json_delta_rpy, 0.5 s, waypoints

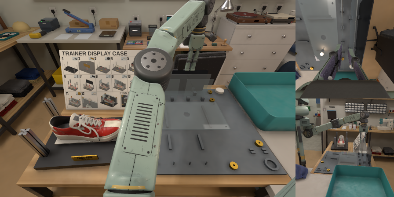R 659 -500 218, -1 0 -100, 87 -49 0, 18. Base. Head -29 41. Camera 226 -39 536, 66 -36 -66, -48 -88 0

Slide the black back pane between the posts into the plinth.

{"arm": {"position": {"x": 3.5, "y": -1.9, "z": -2.0}, "rotation": {"roll": 0.1, "pitch": 0.0, "yaw": 0.1}}, "base": {"forward": 66.2, "left": -38.7, "turn_left": 0.6}}
